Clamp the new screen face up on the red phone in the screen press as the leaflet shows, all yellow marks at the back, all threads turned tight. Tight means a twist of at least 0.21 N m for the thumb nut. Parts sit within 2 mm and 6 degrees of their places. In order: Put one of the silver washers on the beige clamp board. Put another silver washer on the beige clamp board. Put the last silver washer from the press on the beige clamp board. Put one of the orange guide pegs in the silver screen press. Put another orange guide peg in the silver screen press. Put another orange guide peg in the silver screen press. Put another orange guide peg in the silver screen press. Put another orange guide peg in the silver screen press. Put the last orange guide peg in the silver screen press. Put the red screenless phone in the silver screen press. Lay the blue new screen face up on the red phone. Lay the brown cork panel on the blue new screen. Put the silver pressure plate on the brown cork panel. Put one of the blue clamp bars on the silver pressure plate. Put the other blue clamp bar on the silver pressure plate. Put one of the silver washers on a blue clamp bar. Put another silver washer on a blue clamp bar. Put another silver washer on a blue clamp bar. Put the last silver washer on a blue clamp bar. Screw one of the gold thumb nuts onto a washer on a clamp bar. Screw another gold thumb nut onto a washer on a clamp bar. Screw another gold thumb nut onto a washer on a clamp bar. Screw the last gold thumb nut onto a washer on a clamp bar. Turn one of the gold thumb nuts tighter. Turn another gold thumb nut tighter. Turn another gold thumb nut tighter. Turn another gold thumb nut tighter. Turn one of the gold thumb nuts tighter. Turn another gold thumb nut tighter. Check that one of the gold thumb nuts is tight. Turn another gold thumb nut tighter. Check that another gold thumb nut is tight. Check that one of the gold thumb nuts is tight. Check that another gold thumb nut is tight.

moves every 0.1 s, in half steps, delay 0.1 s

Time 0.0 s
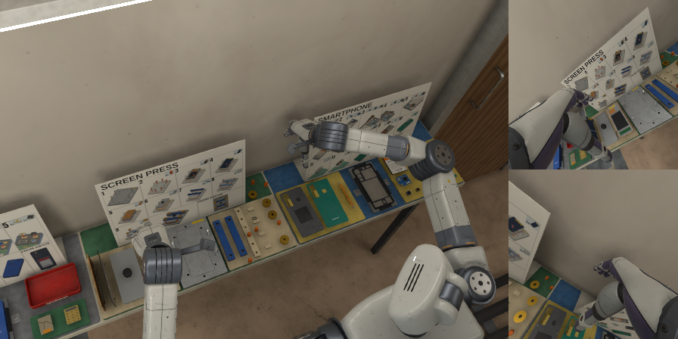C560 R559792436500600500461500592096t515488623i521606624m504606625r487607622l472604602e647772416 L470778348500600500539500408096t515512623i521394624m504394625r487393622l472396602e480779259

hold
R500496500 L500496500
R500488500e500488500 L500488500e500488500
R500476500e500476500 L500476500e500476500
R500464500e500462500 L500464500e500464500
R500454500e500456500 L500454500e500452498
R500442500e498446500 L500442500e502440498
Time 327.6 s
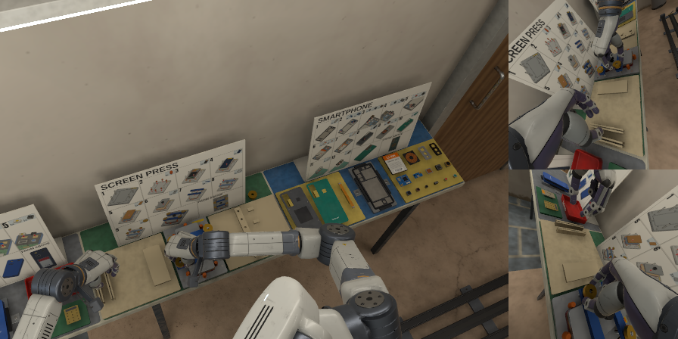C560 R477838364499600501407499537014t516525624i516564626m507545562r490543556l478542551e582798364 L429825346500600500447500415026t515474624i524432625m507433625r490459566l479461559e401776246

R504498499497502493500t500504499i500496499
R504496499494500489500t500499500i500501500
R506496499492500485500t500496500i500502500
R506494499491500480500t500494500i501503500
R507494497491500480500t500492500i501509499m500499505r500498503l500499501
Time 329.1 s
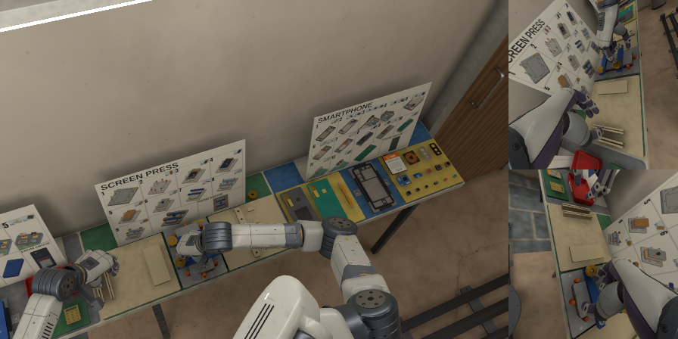C560 R488836361519598492410521538026t515517624i514573625m506543574r490540566l479539559e582795366 L429825346500600500447500415026t515474624i524432625m507433625r490459566l479461559e401776247

R453502480i501503501
R451504504i501506501
R465502531i500508501
R484502546i499510501
R510502550i498510501
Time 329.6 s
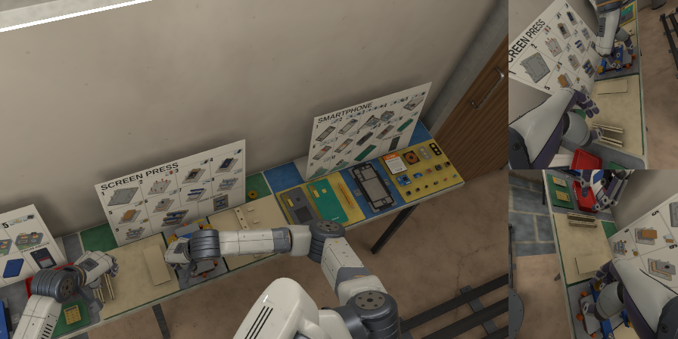C560 R479836359519598491409521537025t515517624i517571625m506544574r490540566l479539560e574795366 L429825346500600500447500415026t515474624i524432625m507433625r490459566l479461559e401776246

R531502544i498506501
R544502519500500500500i498500500
R544500493i499498500e542496505
R529500470i499496499
R513500458i500495500
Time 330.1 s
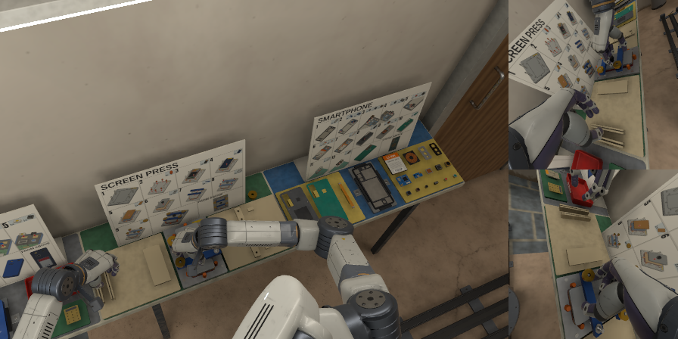C560 R487837364519598492410521537031t515517624i513583626m506544574r490540566l479539560e582794367 L429825346500600500447500415026t515474624i524432625m507433625r490459566l479461559e401776247

R489500454i502494500
R467500454i502495500
R450502474
R449504502i501506500
R463504530i500509501
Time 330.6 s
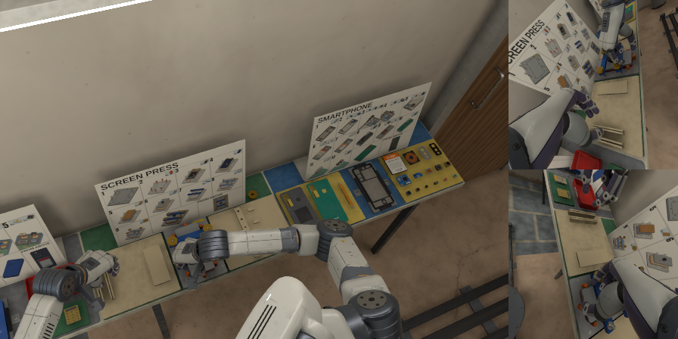C560 R483836356519598492409521537024t515517624i516568625m506543574r490540566l479539560e576796365 L429824346500600500447500415026t515474624i524432625m507433625r490459566l479461559e401776246

R482502548i499510501
R508500550i499508501
R532500540i498504500
R542500515i499500500
R542500493i499497500
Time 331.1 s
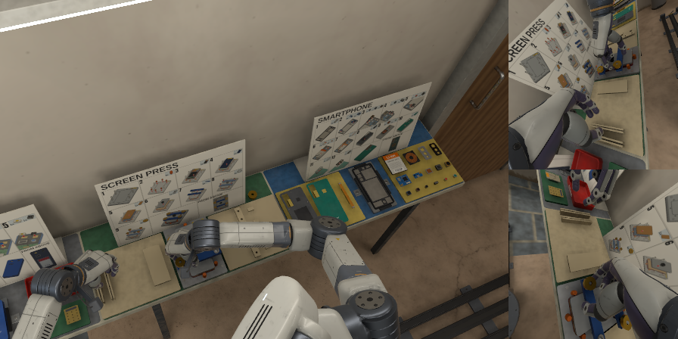C560 R483837365519598492409521537030t515517624i515582626m506544574r490540566l479539560e579794367 L429825346500600500447500415026t515474624i524432625m507433625r490459566l479461559e401776246

R529500470i500496500
R513502458i501493500
R491502454i502491500
R469502451i503492499
R450502468i502499500
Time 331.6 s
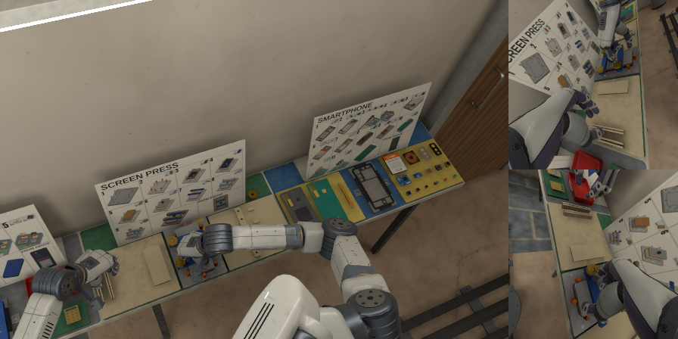C560 R488837360519598492410520538025t515517624i514571625m506543574r490540566l479539560e581796365 L430825347500600500447500415026t515474624i524432625m507433625r490459566l479461559e401776247

R447502500i501505501
R461504530i500507501
R482504548i499509501
R510502550i499509501e510484514
R531500544i498506500e530486513
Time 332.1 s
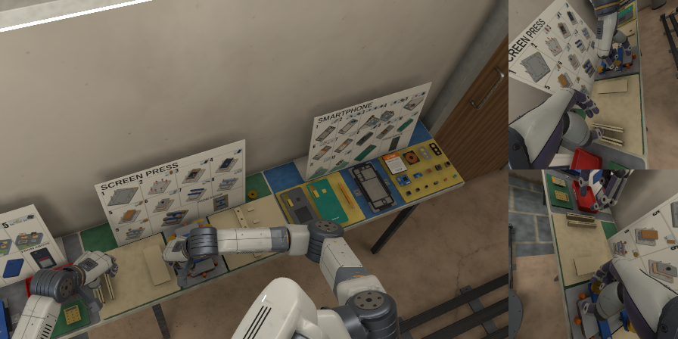C560 R479837361519598492409521536028t515517624i517577625m506544574r490540566l479539560e575795366 L428825346500600500447500415026t515474624i524432625m507433625r490459566l479461559e401776246

R544500519i498500500e541494507
R543502495i498496500e540502500
R531500471i499496500
R513500456i501495500
R489500456i501495500
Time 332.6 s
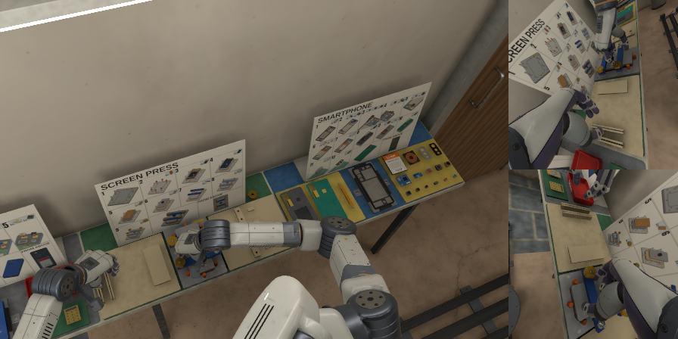C560 R488837363519598492410521537030t515517624i513580625m506544574r490540566l479539560e583795366 L429825346500600500447500415026t515474624i524432625m507433625r490459566l479461559e401776247

R466500458i502497500
R453502480
R450502506i501505501
R465504531i500507501
R482502548i499508501
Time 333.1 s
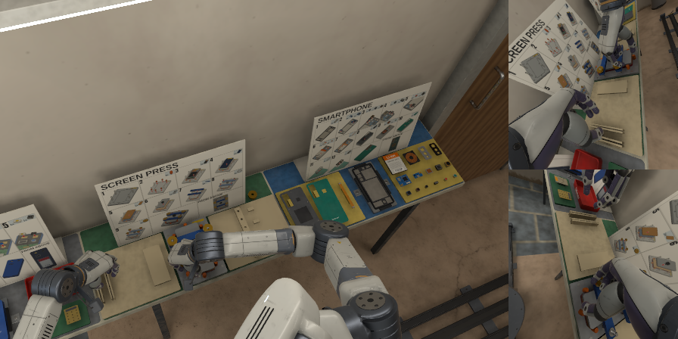C560 R481837357519598492409521537025t515517624i516571625m506543574r490540566l479539560e575796365 L429825346500600500447500415026t515474624i524432625m507433625r490459566l479461559e401776246

R508502550i498508500
R530500543i498504500
R544502517
R543500495i499497500
R531500471i500496499
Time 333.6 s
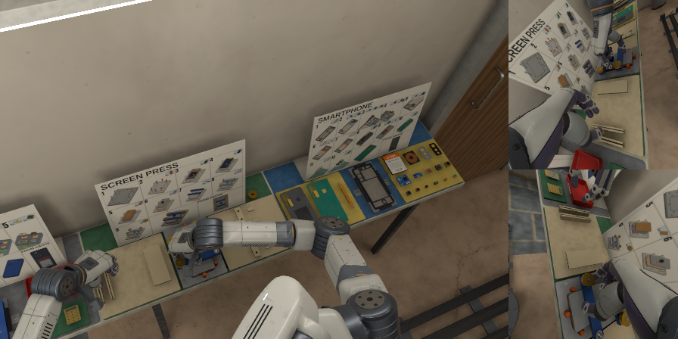C560 R485837365519598492409521537030t515517624i514582626m506544574r490540566l479539560e581795366 L429825346500600500447500415026t515474624i524432625m507433625r490459566l479461559e401776247

R513500458i501494499
R490500452i502493500
R467500454i502496500
R449500476
R447502502i501506501e453492503
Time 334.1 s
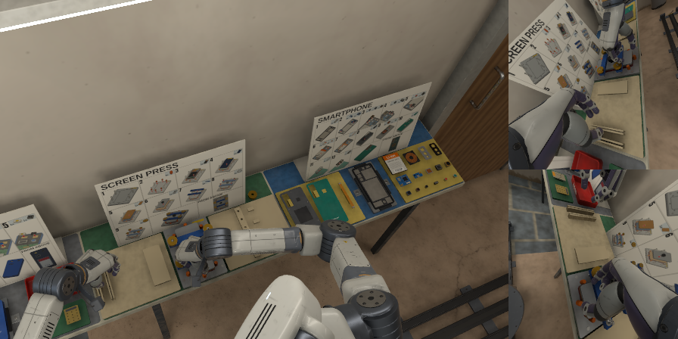C560 R486837357519598492410521537024t515517624i515569624m506543574r490540566l479539560e578797365 L429824346500600500447500415026t515474624i524432625m507433625r490459566l479461559e401776247

R455502513i500508501
R468502511i499509501
R481500503i499506501
Ri499501500
Ri499498500
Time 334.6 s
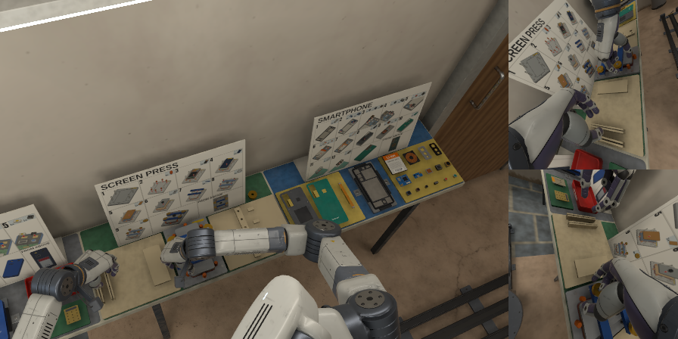C560 R477837358519598492409521537029t515517624i515579626m506544574r490540566l479539560e572795365 L429825346500600500447500415026t515474624i524432625m507433625r490459566l479461559e401775247

Ri500498500
hold
hold
hold
R500490498t500503500i500496499
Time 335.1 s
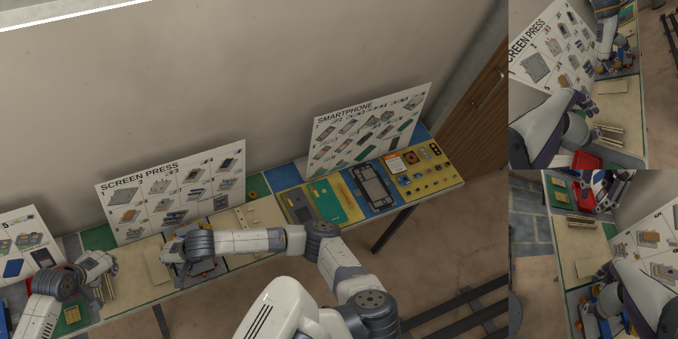C560 R477837358519598492409521537028t515517624i515577626m506544574r490540566l479539560e572795365 L429825346500600500447500415026t515474624i524432625m507433625r490459566l479461559e401775247

R502478500t501511499i501488498m500500498r500501498l500501498
R505456505t500504500i500495500m500500499r500501500l500501500
R514444512500502500500t501512498i501489498m500500498r500500498l500500498
R539458533501514504500t499496501i499505501m500500501r500500501l500500501
R568484556503526507500m500500502
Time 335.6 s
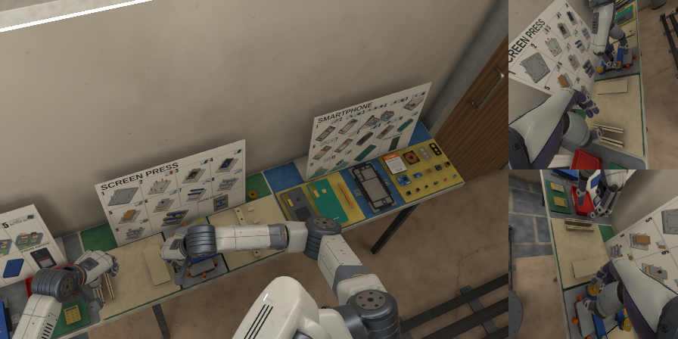C560 R479829359519598492410520538012t516527623i516566624m506543572r490540564l479539558e574793367 L429825346500600500447500415026t515474624i524432625m507433625r490459566l479461559e401775246

R588510569503534509500m500500502
R591518573505534509500t500497500
R592522571505532509500e603498488
R590522571505532509500e599490488
R588522571503532509500e594490483
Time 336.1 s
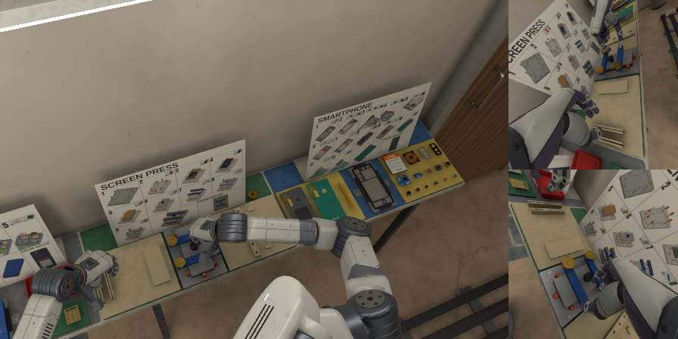C560 R499831376509599491422513561023t515520624i515573625m506543574r490541566l478539559e599793366 L429825346500600500447500415026t515474624i524432625m507433625r490459566l479461559e401776246

R590522571503532509500
R590522571503532509500
R591522573505532507500
R590522571505532507500
R588522571505532509500
